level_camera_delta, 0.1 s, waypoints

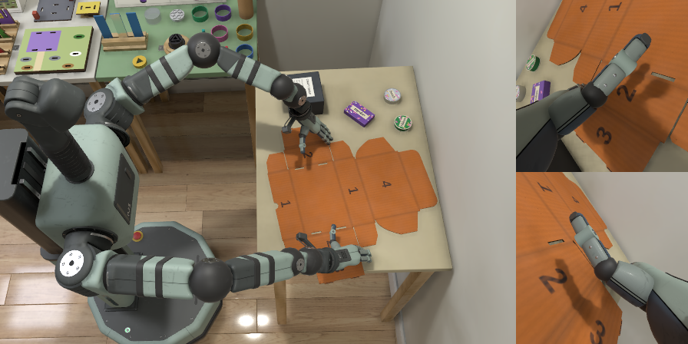R 178 1355 435, 18 98 6, 94 -19 30, 41, tips 98 36 40, 18 89 104, 3 91 105, -11 90 102. L 64 1334 824, -36 93 3, -93 -36 7, 81, tips 103 -20 37, 23 -121 81, 4 -131 83, -15 -122 81. Base. Camera 2155, -5 88 47, 100 5 0

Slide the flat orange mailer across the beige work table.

R500506500500499502499t500499500i500500500m503495503 L500503500500500501500t500500500i500500500m500495491r500500500 B500500500
